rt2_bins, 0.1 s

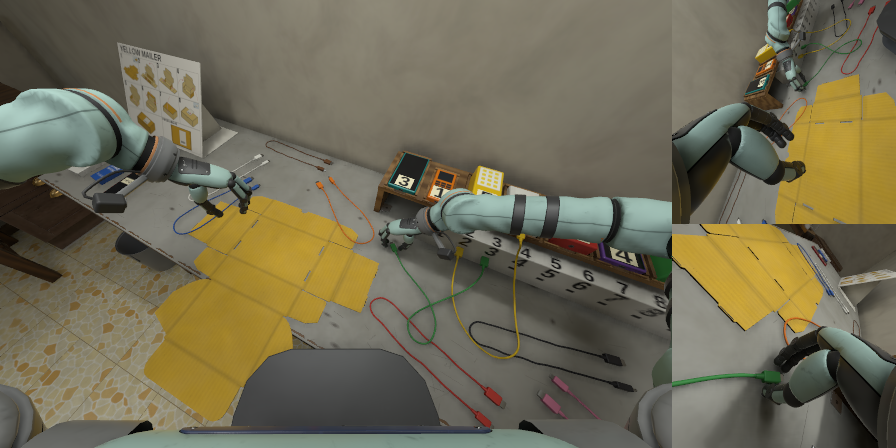R 434 -156 13, 0 0 -100, 39 92 0, 27, tips 13 20 105, 20 59 106, 5 59 105. L 388 195 217, 0 0 -100, -37 93 0, 28, tips 13 -19 104, 20 -59 105, 5 -60 105. Base. Head 0 48. Camera 122 0 535, 59 0 -81, 0 -100 0

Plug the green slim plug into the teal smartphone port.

0 129 128 131 128 128 128 171 128 128 128 128 128 128 128 128 128 128 128 128 128 128 128 166 128 128 128 128 128 128 128 128 128 128 128 128 128 128
